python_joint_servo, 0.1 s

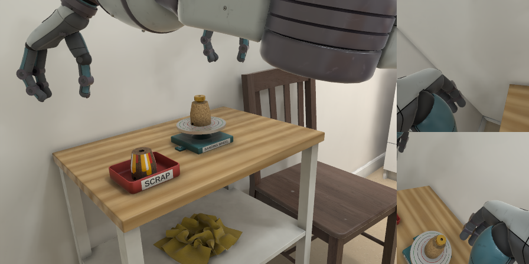R joints 149 18 -91 105 75 -87 87, 708 140 244, 0 1 -100, 100 2 0, 62, tips 21 17 153, 30 99 155, 5 99 155. L joints 139 56 -89 77 68 -76 46, 919 495 214, 0 0 -100, -91 -42 0, 66, tips 22 -15 153, 30 -101 154, 6 -101 155. Torso joints 272. Camera 335 946 347, 47 -81 -34, -87 -49 -5
right.servo_j([2.593, 0.310, -1.595, 1.829, 1.301, -1.521, 1.518])
right.gripper.move(0.062)
right.move_thumb(0.021, 0.017, 0.153)
right.move_index(0.030, 0.099, 0.155)
right.move_middle(0.005, 0.099, 0.155)
left.servo_j([2.420, 0.978, -1.560, 1.341, 1.183, -1.329, 0.810])
left.gripper.move(0.066)
left.move_thumb(0.022, -0.015, 0.153)
left.move_index(0.030, -0.101, 0.154)
left.move_middle(0.006, -0.101, 0.155)
torso.move(0.272)

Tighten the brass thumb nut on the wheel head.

finish()
